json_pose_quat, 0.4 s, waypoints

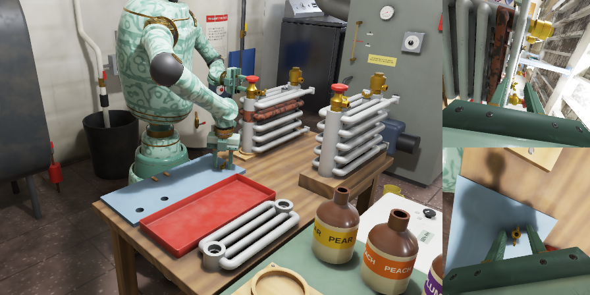R 323 -357 26, -1 0 -100, 100 -5 -1, 42. L 401 5 232, 76 -65 1, 0 2 100, 34. Base. Camera 422 -1513 631, -8 90 -42, 99 10 2
{"right": {"position": [0.323, -0.357, 0.026], "rotation": [0.005, -0.724, -0.690, 0.004], "gripper": 0.042}, "left": {"position": [0.401, 0.005, 0.232], "rotation": [0.646, 0.638, 0.300, 0.293], "gripper": 0.034}, "base": [0.000, 0.000, 0.000]}

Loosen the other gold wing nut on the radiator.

{"right": {"position": [0.324, -0.357, 0.049]}}
